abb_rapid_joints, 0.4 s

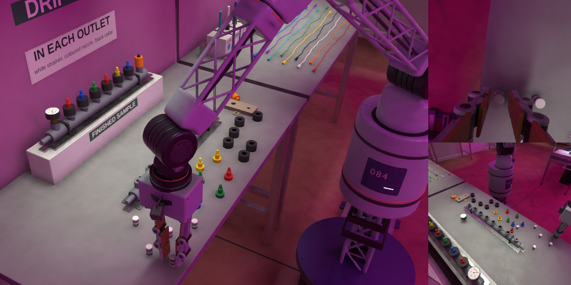R joints 27 50 87 0 43 -28, 809 -402 44, 0 0 -100, 0 -100 0, 32. Torso joints 132. Base. Camera 1437 -3 919, -73 -35 -59, -46 89 4
MoveAbsJ [27.3,49.6,87.4,0.1,43.0,-27.6], vmax, fine, tool0;
g_MoveTo 32.1;
Set_torso [131.9];
Set_base [0.0,0.0,0.0];

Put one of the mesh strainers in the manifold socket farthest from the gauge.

g_MoveTo 15.0;
Set_base [0.1,0.0,0.0];
